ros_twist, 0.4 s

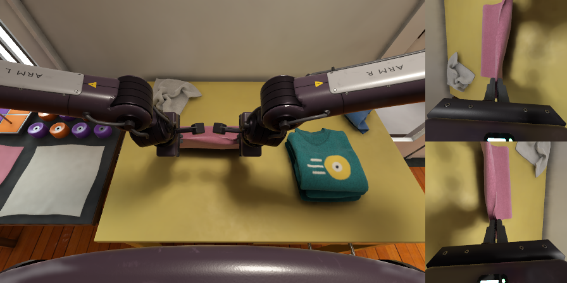R 477 -86 906, 48 10 -87, 88 -1 48, 3. L 477 103 906, 48 -11 -87, -88 0 -48, 4. Base. Head 0 56. Camera 127 1 1415, 55 0 -83, 0 -100 0

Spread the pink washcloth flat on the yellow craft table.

right_twist: {linear: {x: -0.089, y: 0.000, z: -0.082}, angular: {x: 0.01, y: -0.09, z: 0.02}}
right_gripper: {position: 0.000}
left_twist: {linear: {x: -0.088, y: 0.000, z: -0.083}, angular: {x: -0.03, y: -0.09, z: 0.00}}
left_gripper: {position: 0.000}
cmd_vel: {linear: {x: 0.000, y: 0.000}, angular: {z: 0.000}}
head: {pan: 0.00, tilt: 0.00}
